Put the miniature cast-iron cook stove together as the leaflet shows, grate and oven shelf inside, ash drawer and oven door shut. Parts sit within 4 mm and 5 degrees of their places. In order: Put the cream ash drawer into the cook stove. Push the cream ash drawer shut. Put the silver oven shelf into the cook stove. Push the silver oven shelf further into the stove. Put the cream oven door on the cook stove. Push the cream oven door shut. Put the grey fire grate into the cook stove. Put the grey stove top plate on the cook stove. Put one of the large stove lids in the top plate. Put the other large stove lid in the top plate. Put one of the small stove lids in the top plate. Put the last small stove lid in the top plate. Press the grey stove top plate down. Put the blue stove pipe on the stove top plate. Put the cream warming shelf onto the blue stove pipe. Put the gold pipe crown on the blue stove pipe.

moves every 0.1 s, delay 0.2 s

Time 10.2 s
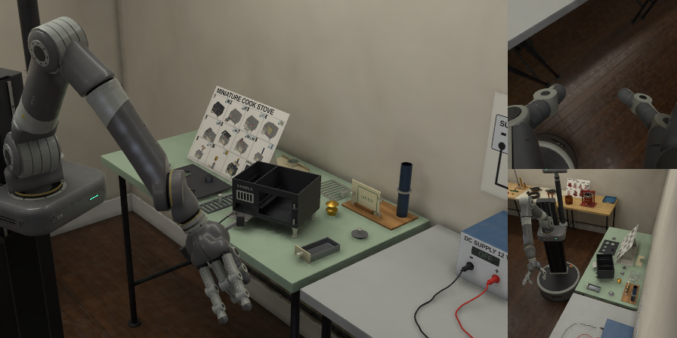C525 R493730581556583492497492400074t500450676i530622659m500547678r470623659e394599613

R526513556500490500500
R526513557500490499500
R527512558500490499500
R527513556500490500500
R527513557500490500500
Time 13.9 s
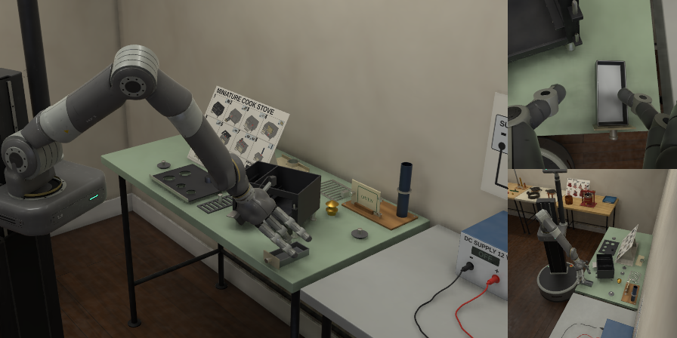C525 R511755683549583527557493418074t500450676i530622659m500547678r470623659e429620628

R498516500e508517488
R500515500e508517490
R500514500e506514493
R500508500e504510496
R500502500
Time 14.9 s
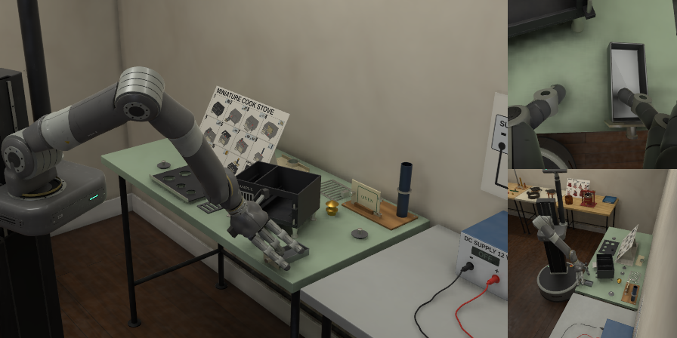C525 R508765684549583528558493419073t500450676i530622659m500547678r470623659e433629621

Rt500505500i500503497m500495500
Rt500505500m500495500
Rt500505500m500495500
Rt500505500m500494500
Rt500505500m500500499
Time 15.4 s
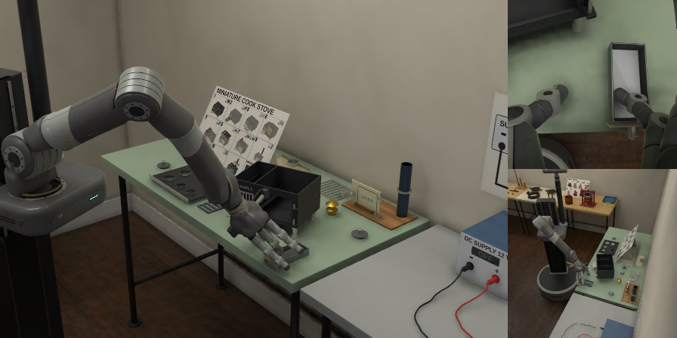C525 R508765684549583528558493419062t500455676i530621660m500540678r470622660e433629621

Rt500505500m500501500
Rt500505500
Rt500505500m500501500
Rt500505500
Rt500505500
Rt500506500
hold
Rt500506500
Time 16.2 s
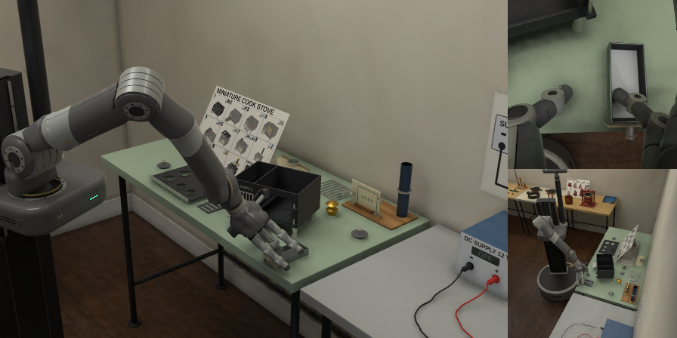C525 R508765684549583528558493419054t500462676i530621660m500539678r470622660e433629621

Rt500506500
Rt500506500
Rt500506500
Rt500506500
Rt500506500
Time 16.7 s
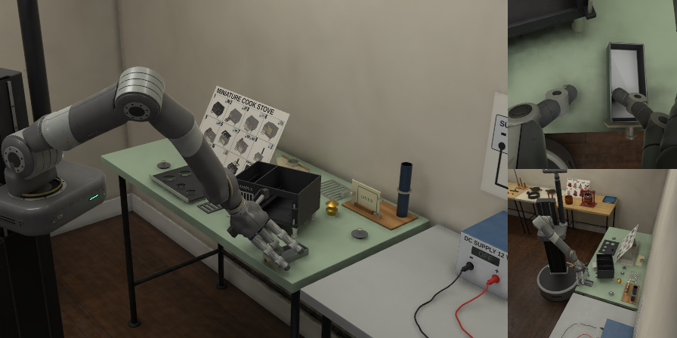C525 R508765684549583528558493419048t500468676i530621660m500539678r470622660e433629621

Rt500506500
Rt500506500
Rt500506500
Rt500506500
Rt500506500
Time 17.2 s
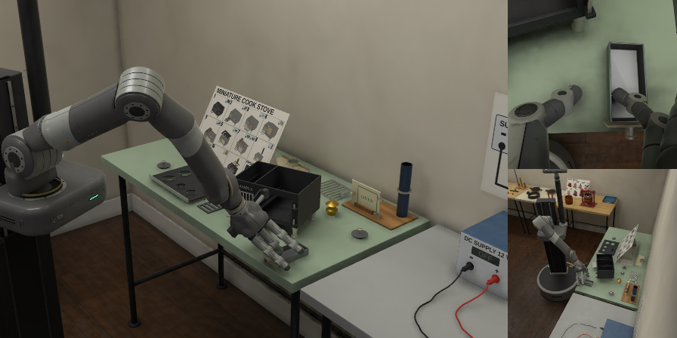C525 R508765684549583528558493419041t500475676i530621660m500539678r470622660e433629621

Rt500506500
Rt500506500
Rt500506500
Rt500506500
Rt500506499
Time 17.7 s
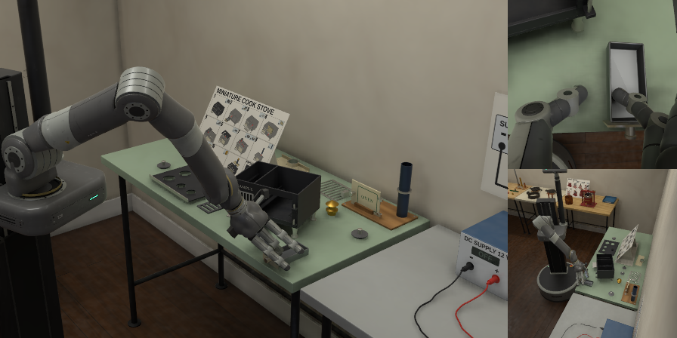C525 R508765684549583528558493419033t500483676i530621660m500539678r470622660e433629621

Rt500506499
Rt500507497i500502498m500489498r500502498
Rt500515493i500499500m500473493r500499501
Rt500523487i500496503m500460485r500495504
Rt500522487i500494505m500464485r500492506
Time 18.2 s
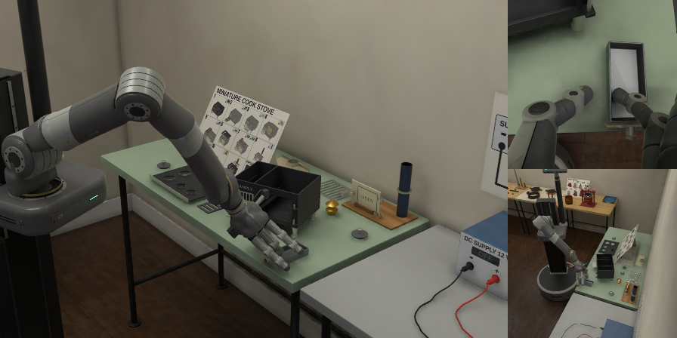C525 R508765684549583527558493419020t500491675i530620661m500535677r470621660e433629621

Rt500520490i500495504m500472488r500491507
Ri500496502m500472488r500492506
R500498500i500497502m500471488r500492505
R500494500t500520489i500498501m500469486r500496502
R500488500i500494504m500468485r500497502
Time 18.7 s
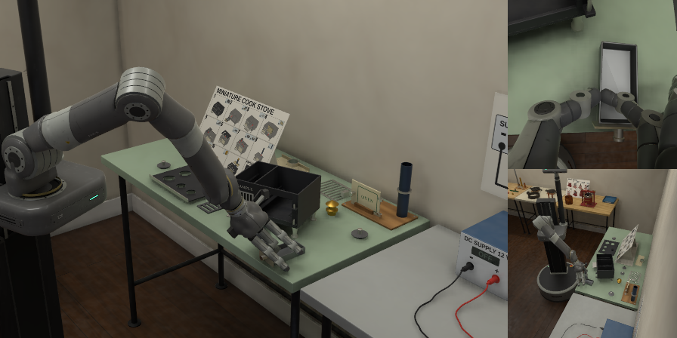C525 R508765684549583527558493419000t500501672i530609669m500520674r470609669e433629622

R500481500i500495503m500467484r500494503
R500477500
R499478500i500498501r500496502
R500484500i500497501r500496502
R500493499r500496502
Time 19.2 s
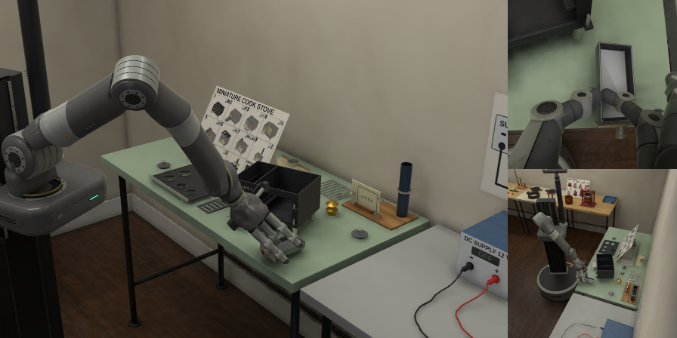C525 R508757684549583528558493419000t500501672i530604672m500521675r470601673e428620626

Ri500497502
Ri500495502r500497501
R500499500
R500499500500500500500t500510495i500499500m500482493
R500497500t500501500i500504498m500499500r500502500
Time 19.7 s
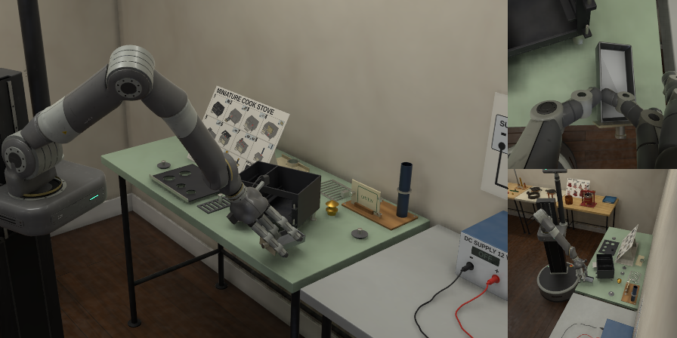C525 R508754684549583528558493419000t500501672i530598675m500521675r470597676e427618627

Rt500499500m500501500
Rt500497500m500502500r500501500
Rt500493500i500504498m500504500r500503498
Rt500476502i500513492m500515501r500512493
Rt500469503i500516490m500524502r500519488
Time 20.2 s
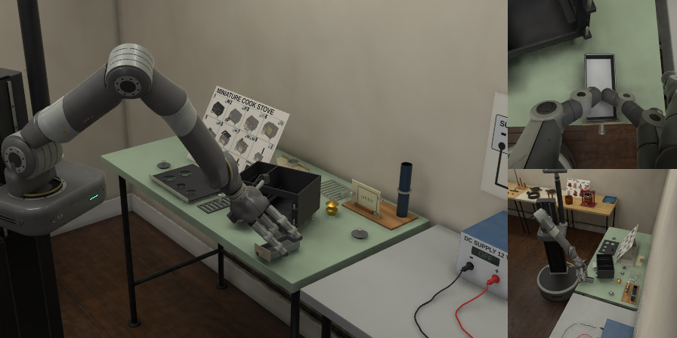C525 R508753684549583528558493419000t500499673i530601674m500523676r470598675e427618628

Rt500464503i500516489m500529502r500519487
Rt500468501i500512491r500514489
R502499499t500478500i500508493m500510500r500507494
R510498494500499500500m500501500r500505496
R518498489t500494500i500502498m500496500r500503497
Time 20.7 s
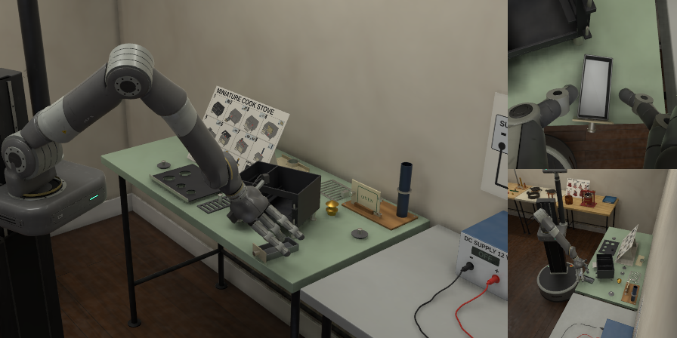C525 R509753683549583528558493419075t500456676i530623659m500554678r470621660e427618628

R521498486500499500500i500505496m500494500
R518498489m500494500r500502498
R510498493500499499500i500503497r500504496
hold
hold
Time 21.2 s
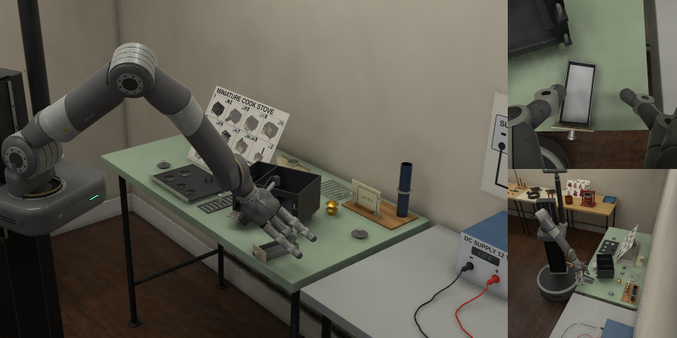C525 R517752678548583529559493420075t500451676i530625657m500549678r470622660e428618630

Rr500504496
R499501501500501500500
R493503506500504501500
R486506511500508501500
R484510512500508500500
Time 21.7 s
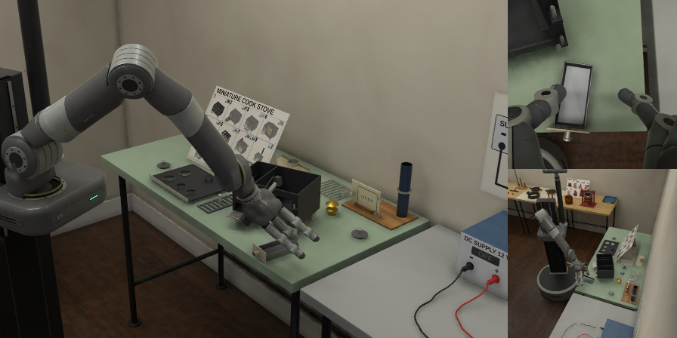C525 R516753679549583528558493419074t500451676i530625657m500548678r470622660e428618631

R487515508500507500500
R493517504
R498517503
R500516501
R499515499
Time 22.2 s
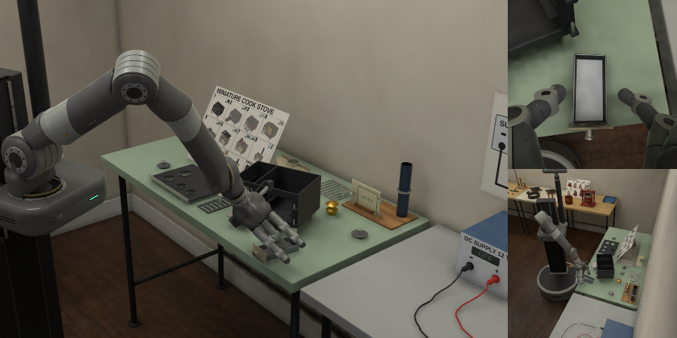C525 R511760683551583523549493413074t500451676i530625657m500548678r470622660e432624627

R500509499
hold
hold
hold
Rt500505500m500495500r500503497
